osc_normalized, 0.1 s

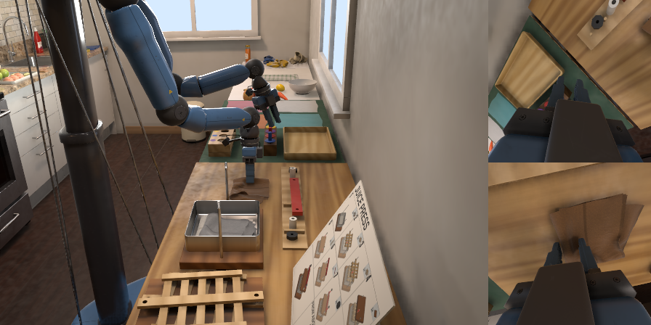R 438 -4 29, -2 -10 -99, -20 -97 10, 35. L 568 193 172, 33 -6 -94, -89 -35 -29, 23. Base. Camera 232 -1426 709, 12 91 -40, 99 -14 -3

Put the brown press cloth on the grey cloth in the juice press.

[0.001, 0.001, 0.003, 0.000, 0.000, 0.000, 0.25, 0.000, 0.000, 0.000, 0.000, 0.000, 0.000, 0.51, 0.000, 0.000, 0.000]
